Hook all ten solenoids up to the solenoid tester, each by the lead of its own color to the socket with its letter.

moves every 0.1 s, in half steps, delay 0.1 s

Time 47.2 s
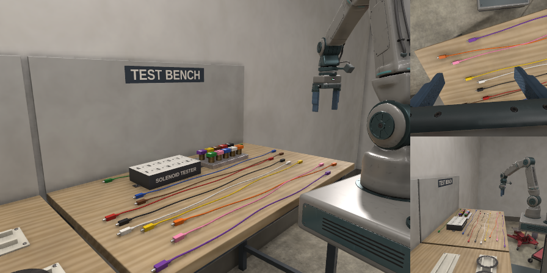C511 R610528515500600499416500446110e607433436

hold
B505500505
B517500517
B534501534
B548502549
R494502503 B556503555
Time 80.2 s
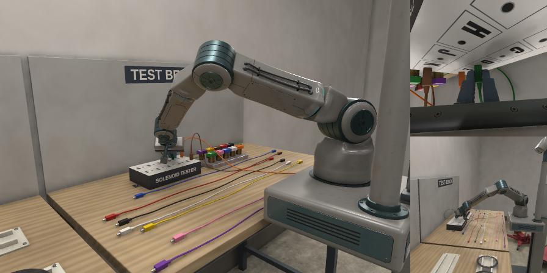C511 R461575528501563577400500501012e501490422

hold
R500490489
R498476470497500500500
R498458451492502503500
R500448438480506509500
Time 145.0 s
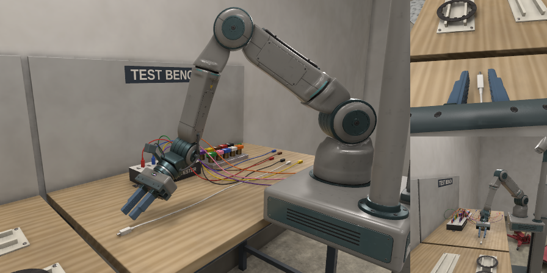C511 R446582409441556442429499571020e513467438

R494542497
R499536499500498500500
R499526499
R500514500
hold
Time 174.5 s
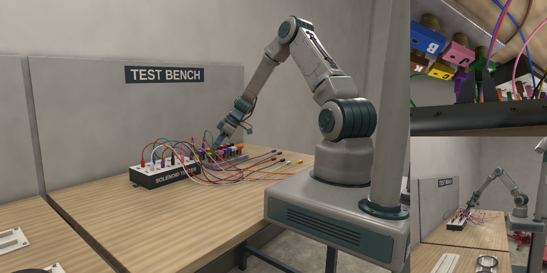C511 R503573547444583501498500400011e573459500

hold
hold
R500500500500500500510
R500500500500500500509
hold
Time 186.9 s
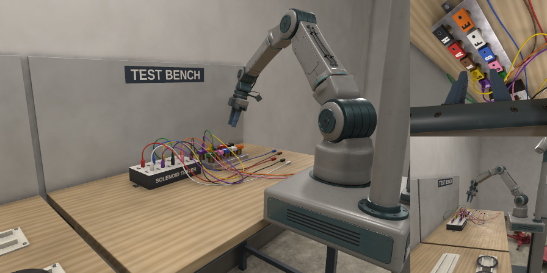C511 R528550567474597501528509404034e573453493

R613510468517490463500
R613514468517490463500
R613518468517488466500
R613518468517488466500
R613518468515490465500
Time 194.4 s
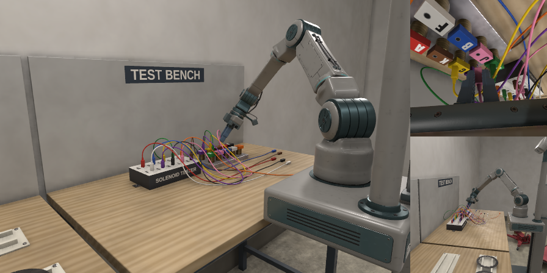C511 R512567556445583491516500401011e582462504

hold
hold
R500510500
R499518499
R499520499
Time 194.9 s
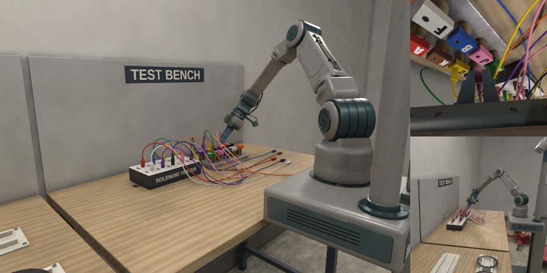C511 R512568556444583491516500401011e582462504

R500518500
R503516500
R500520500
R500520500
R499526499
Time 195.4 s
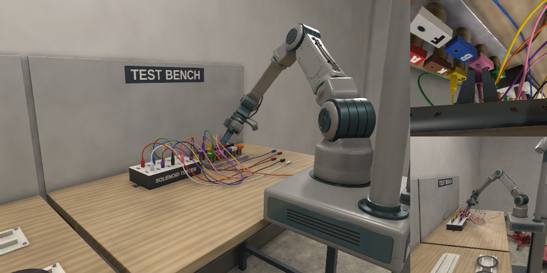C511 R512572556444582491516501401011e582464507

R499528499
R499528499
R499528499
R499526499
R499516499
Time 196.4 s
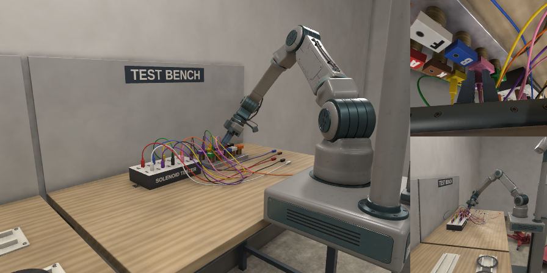C511 R512574556444582491516501401011e582465507

hold
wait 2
R500500500500500500510
R500500500500500500509
hold
hold
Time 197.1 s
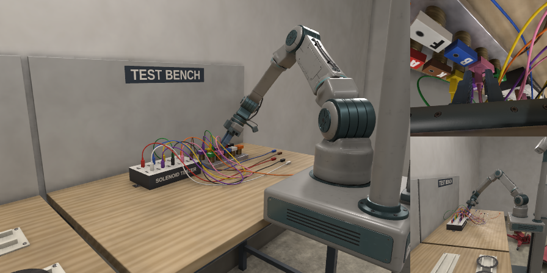C511 R512574556444582491516501401020e582465507

R506494500
R517476503499500499500
R530456504501498493500
R540440506508494483500
R544432504513492473500
R547428504515490467500
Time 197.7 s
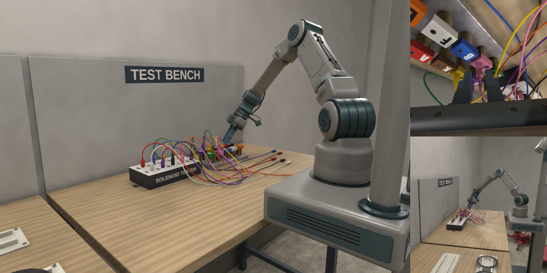C511 R517566557449585492518502402020e582460502

R552430510518488465514
R564442518517488463500
R572458527517488463500
R578482535517488463500
R581498541517488463500
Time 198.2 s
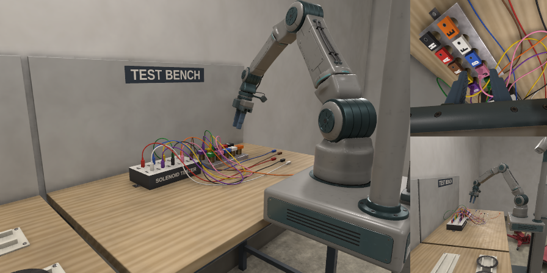C511 R532551560476597502529509405034e576449489

R581510544517488463500
R579514545517490463500
R579520545520490463500
R578522544520488463500
R578524544517488463500
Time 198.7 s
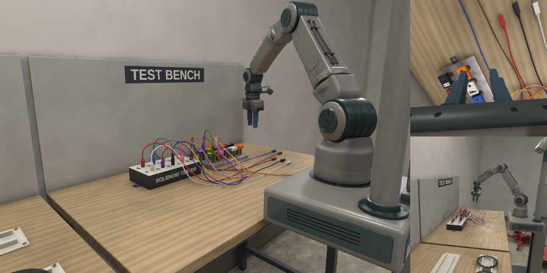C511 R554553572510598518543512411034e570450489

R577524545517488463500
R575528546518488465500
R575530544518488465500
R575532544518490465500
R574538542520490463500
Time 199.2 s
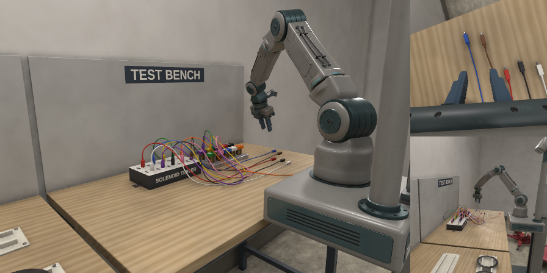C511 R574560583536587534556509417034e562457494

R569544541520488463500
R560554534517488463500e402582522
R543566525515488465500
R524572515515490467500
R509564506514492474500
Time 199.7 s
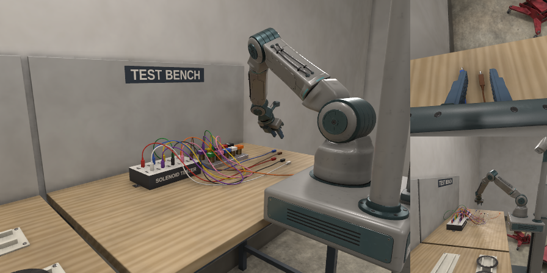C511 R588571592554568549565503424034e544472499

R501546501511494480500
R499524499
hold
hold
hold
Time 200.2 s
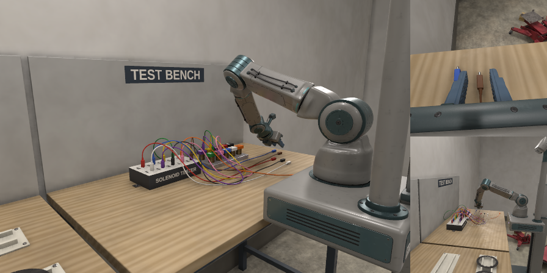C511 R589581592561556556568499427034e527491497

R503516503500500500487
R509530506
R509542506
R506542506
R501536501
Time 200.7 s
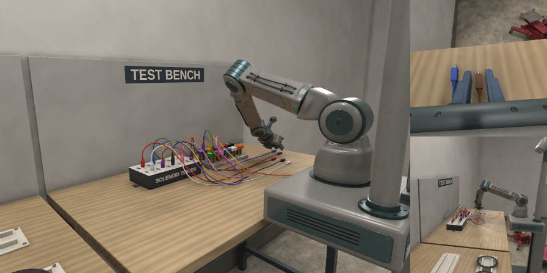C511 R590586593561556556568499427021e526496499

R499526501
R497514500
hold
R500504500499500501479
hold
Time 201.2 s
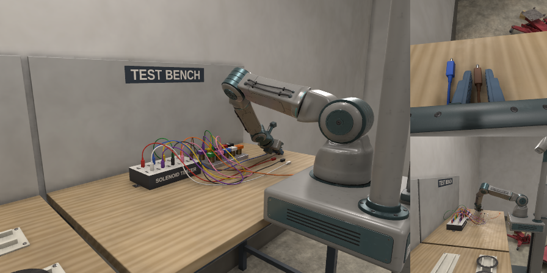C511 R591591594561556556568499427021e525502500

hold
hold
hold
hold
R496484493497502506500
R490462487493506513500
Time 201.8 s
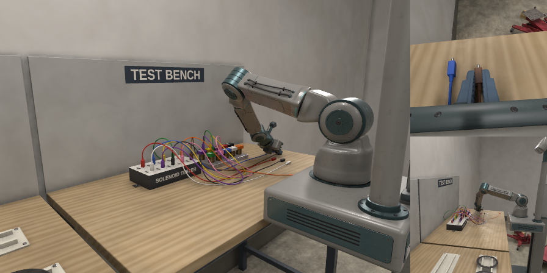C511 R590591594561556556568499427011e525501500

R474438483489508523500
R459434482485510530500
R439436482483510534500
R429442480483512534500
R422448482482512535500
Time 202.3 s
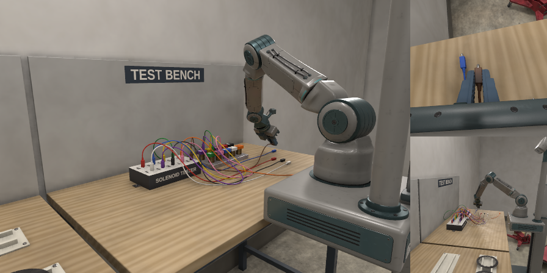C511 R580577589550574545562506422011e544474500

R419454482482512535500
R419456482483510537500
R416460482483510537500
R416460482482512535500
R415462483482512535500
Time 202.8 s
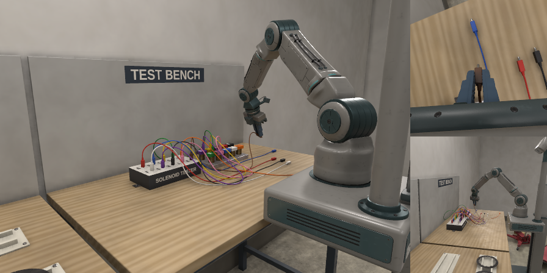C511 R560565585528592529551511415011e561461498

R415464483482510535500
R415464483483510537500
R417466485483512537500
R415468483482512535500
R414470482482510535500
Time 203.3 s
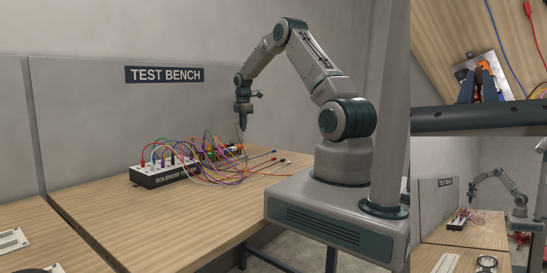C511 R538556581500599513538512408011e569459499

R414470482482510535500
R414474482483512537500
R415482483485512535500
R422508485485512535500
R435534489483510534500
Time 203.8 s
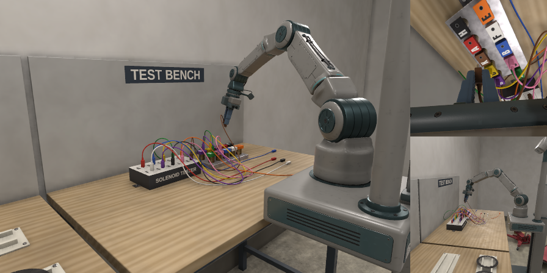C511 R515550576468595499525507403011e572463504

R462562493483510534500
R487576499485510533500
R501570499487508527500
R503554500493506518500
R499530499497502508500
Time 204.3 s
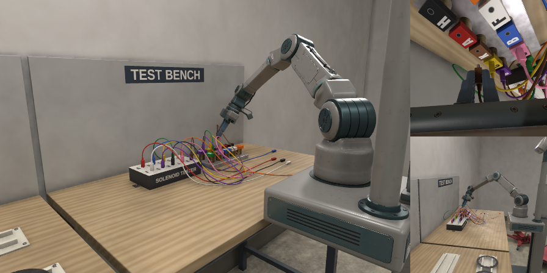C511 R510565575447584492517501401011e579472512

R499512499
hold
hold
hold
R501508501
R501516501
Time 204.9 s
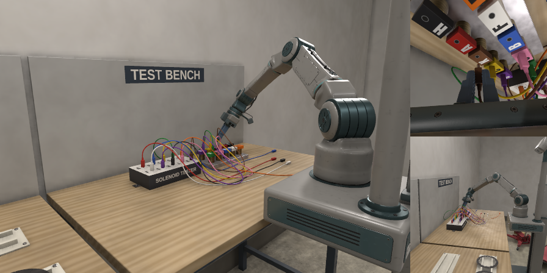C511 R510567575445583491516501401011e581475514

R501520501
R500518500
R500518500
R500520500
R500520500
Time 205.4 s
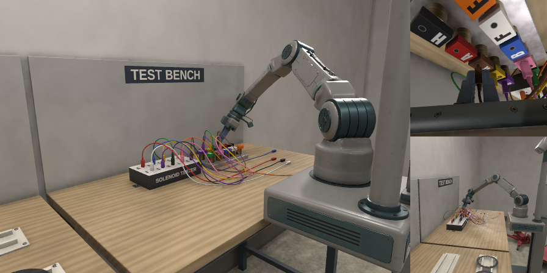C511 R510572575445583491516501401011e581477515

R500526500
R500530500
R500534500
R500530500
hold
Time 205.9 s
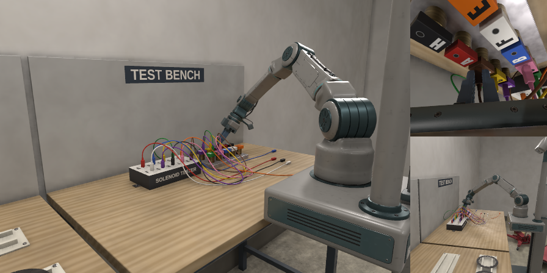C511 R510574575443582492516501401011e582479516

R500514500
R500504500
R500502500
hold
hold
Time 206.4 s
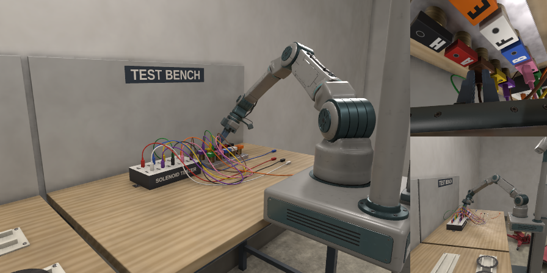C511 R510574575444583491516501401011e581479516

R500502500499500499510
R500502500500500500509
hold
hold
R507488501
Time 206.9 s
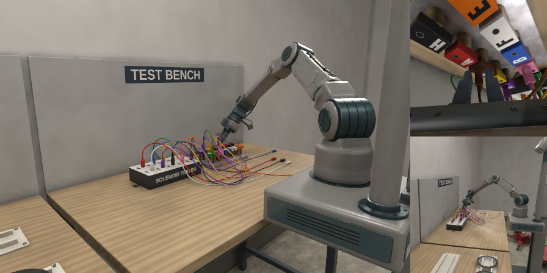C511 R510574575444583491516501401020e581479516

R520470503
R533450504503498492500
R541440504508494480500
R542436505514492472500
R545432505515490467500
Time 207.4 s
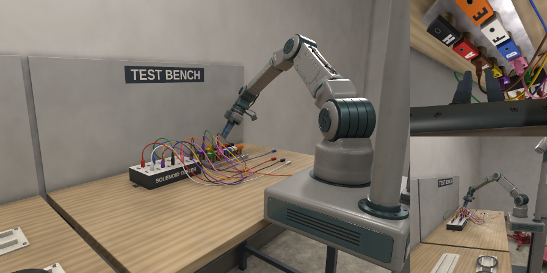C511 R517564576452587493519503402020e582472512

R551434508517488466514
R557442514517488463500
R565460520517488463500
R575478527517488463500
R579496531518488465500
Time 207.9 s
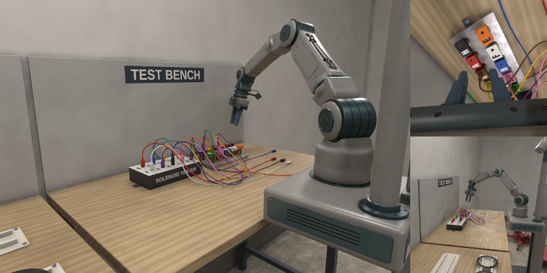C511 R531550580480598504531510405034e576461503

R579508534518488465500
R578516532518488465500e475500492
R576518534517488463500e472504494
R576520534518488462500
R576524534520488463500
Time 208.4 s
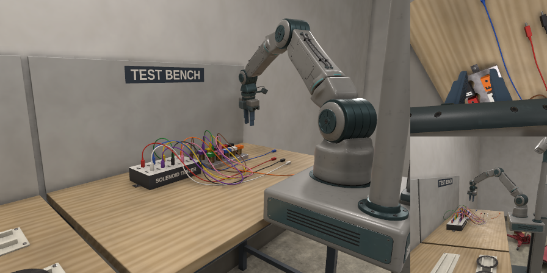C511 R551553588510598518544512411034e571460500

R576526534518488465500
R574528534518488465500
R572530535518488465500
R571534534518488465500
R571538531520490463500
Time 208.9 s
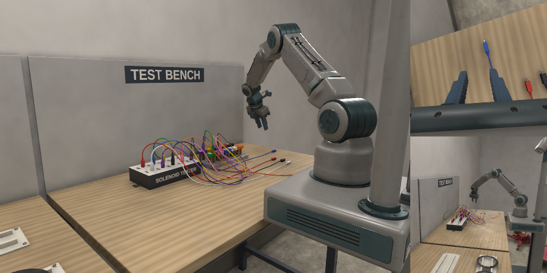C511 R570560597536586536557510419034e564463501

R567546529518490462500
R552556524517488463500
R537568517517488466500
R520570508517490469500
R506562503514492474500
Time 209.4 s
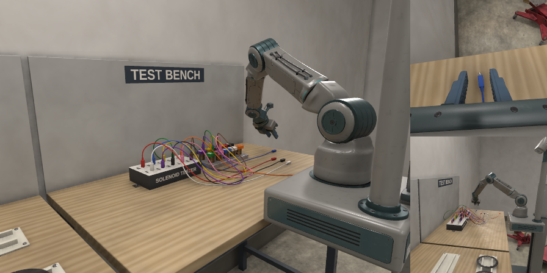C511 R584574603555565552567502426034e549476505

R499540501510494482500
R501518499
hold
R501500499
hold
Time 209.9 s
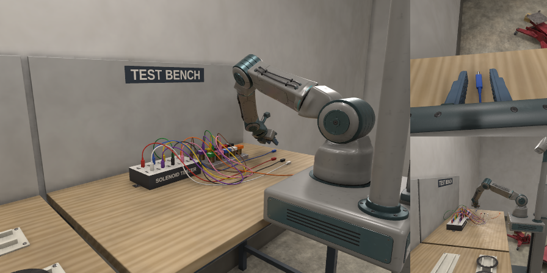C511 R584580603560556557570499428034e535490504

R500504500500500500487
R504516504
R507530510
R509542511
R506544508
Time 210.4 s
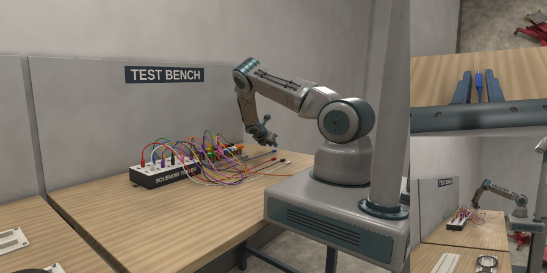C511 R585584604560556557570499428021e535493505

R503538503
R501526501
R500514500
R500506500
hold
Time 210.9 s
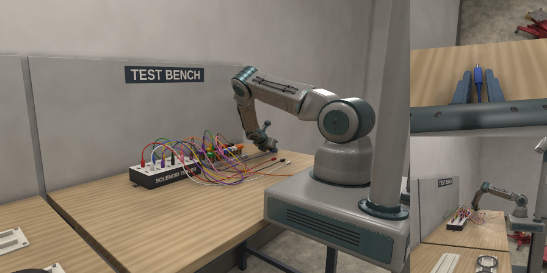C511 R586591605560556558570499428021e535500507

hold
R500506500499500501479
hold
hold
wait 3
R496484496497502506500
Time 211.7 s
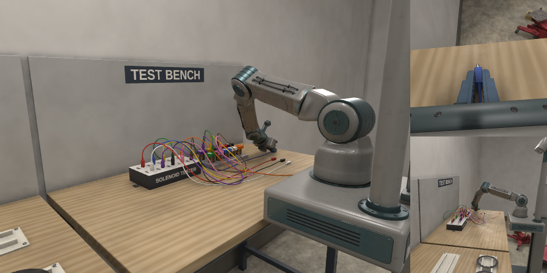C511 R586591605560556558570499428011e534500507

R489464489493504513500
R477440480489508523500
R466436472485510530500
R453438468483510534500
R445444462482510535500
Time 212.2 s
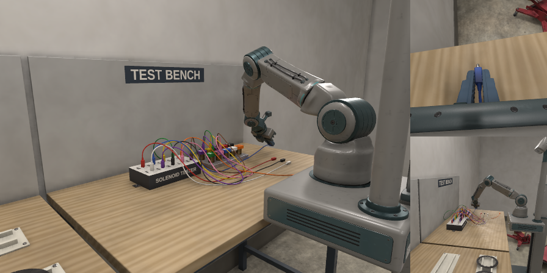C511 R580580601552569549565505424011e544483506

R438448461482512535500
R436452459482512535500
R433456459482512535500
R432458458482512535500
R432460458482512535500
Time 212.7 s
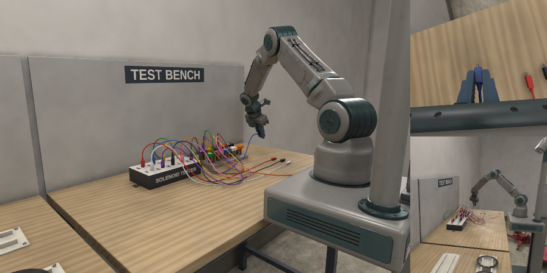C511 R565568591532589533555511417011e561465502

R432460458482512535500
R432462458482512535500
R432464458482510535500
R432466458482510535500
R429464458482512535500
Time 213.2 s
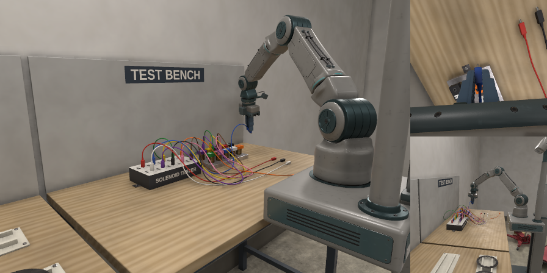C511 R547558580506598517543513410011e571458498

R429466458482512535500
R429470458482512535500
R429474455482510535500
R429482455482510535500
R438508461482512535500
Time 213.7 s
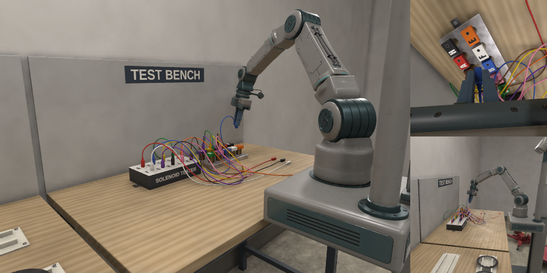C511 R529550569477597503530510405011e577454496

R450536470482512535500
R472564483483512534500
R489574494485510533500
R500570500487508527500
R501554501490506518500
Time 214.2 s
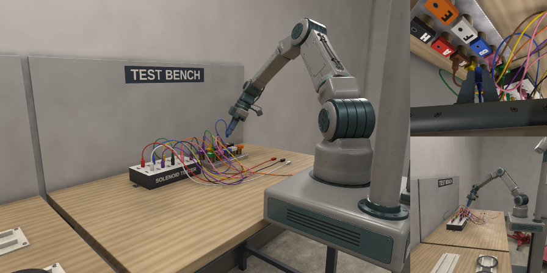C511 R520562564450586493518502402011e586461503

R500530500
hold
R500500500500500500500
R501500499
hold
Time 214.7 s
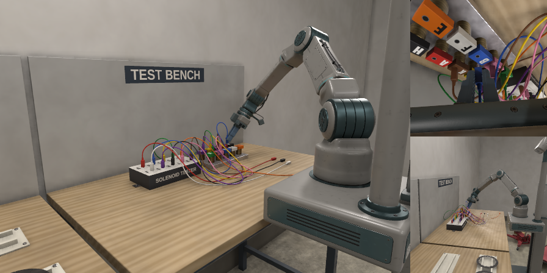C511 R520567564445583491516500401011e590466508

R500504500
R500512500
R500520500
R500520500
R500518500
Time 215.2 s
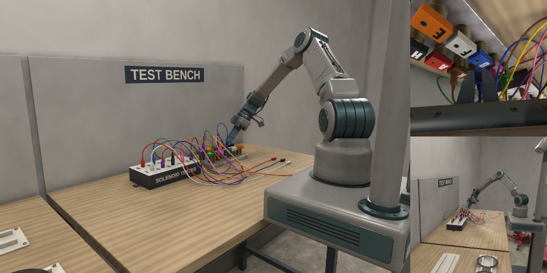C511 R521570564445583491516500401011e591468509

R500518500
R500520500
R500522500
R500526500
R500528500
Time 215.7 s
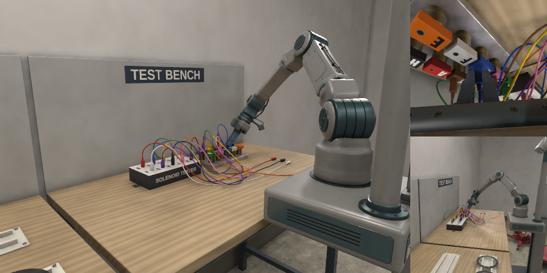C511 R521574564444583491516500401011e591470511

R500528500
hold
R500522500
R500510500
R499504499
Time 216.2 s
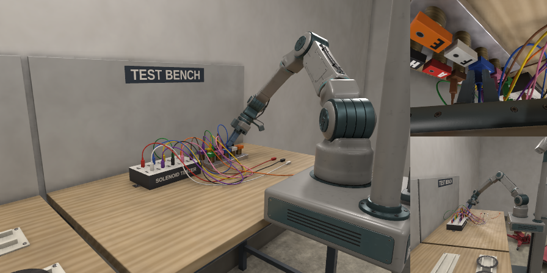C511 R521574564443582491516500401011e592471512

hold
hold
R500500500500500500500
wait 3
R500500500500500500510
R500500500500500500509
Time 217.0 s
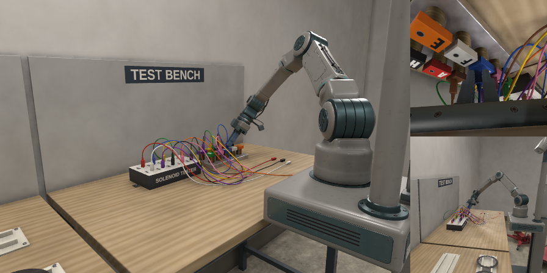C511 R521574564444583491516500401011e591470511

hold
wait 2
R510486501
R524466501501500499500
R534454503506496489500
R535452504510494479500
